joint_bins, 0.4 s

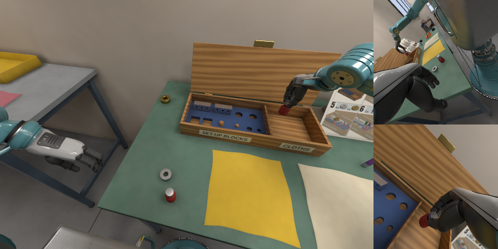R joints 98 47 -89 92 -121 65 -127, 628 -256 158, 6 0 -100, 100 -3 6, 15, tips 14 32 124, 21 62 125, 4 63 125. L joints -20 52 42 133 103 -94 -49, 270 333 107, 1 -5 -100, -26 96 -5, 42, tips 15 -18 124, 21 -75 126, 4 -75 125. Torso joints 300. Base. Head 12 48. Camera 148 16 494, 66 14 -74, 21 -98 0

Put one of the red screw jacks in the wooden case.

125 86 128 86 130 120 117 1 128 127 128 128 128 128 128 128 128 128 128 128 128 128 128 128 113 128 128 128 128 128 128 128 128 128 128 128 128 128 128 128
